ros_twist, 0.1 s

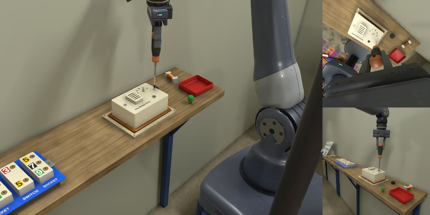R 543 5 256, -1 -1 -100, 85 -52 -1, 31. Base. Camera -242 671 720, 61 -55 -57, -64 -76 4

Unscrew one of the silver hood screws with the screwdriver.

twist: {linear: {x: -0.005, y: -0.004, z: -0.030}, angular: {x: 0.04, y: 0.01, z: -0.38}}
gripper: {position: 0.022}
cmd_vel: {linear: {x: 0.000, y: 0.000}, angular: {z: 0.00}}
